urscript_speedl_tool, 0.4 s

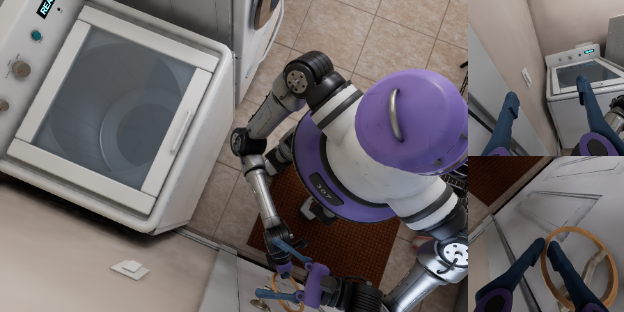R 168 1159 -209, 20 80 -56, 20 -60 -78, 6. L 78 771 -129, -94 11 33, 33 -1 94, 100. Camera 2039, 0 99 15, 100 0 0

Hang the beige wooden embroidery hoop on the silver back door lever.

speedl(in_tool([-0.083, -0.033, -0.017, 0.00, -0.14, -0.25]), a=5) # right
rq_move(255) # right
speedl(in_tool([0.000, 0.000, 0.000, 0.00, 0.00, 0.00]), a=5) # left
rq_move(0) # left
